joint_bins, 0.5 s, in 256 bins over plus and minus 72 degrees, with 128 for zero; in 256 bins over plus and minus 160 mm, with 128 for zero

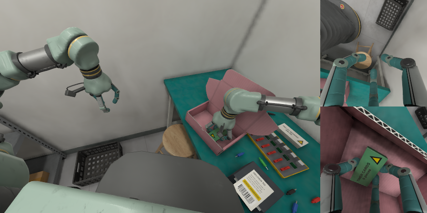R joints 87 45 -108 112 105 -86 55, 446 -221 819, 0 0 -100, 78 63 0, 42, tips 0 -44 147, 13 16 142, -17 16 143. L joints 92 59 -81 122 -126 122 100, 409 284 989, 0 0 -100, 20 98 0, 41, tips 0 29 146, 25 -14 146, -24 -14 146. Torso joints 344. Base. Head 9 49. Camera 103 12 1375, 64 10 -76, 15 -99 0

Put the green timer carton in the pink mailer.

128 128 128 128 128 128 128 74 128 110 132 133 138 131 123 135 130 128 128 128 128 128 128 128 75 128 128 128 128 128 128 128 128 128 128 128 128 128 128 128
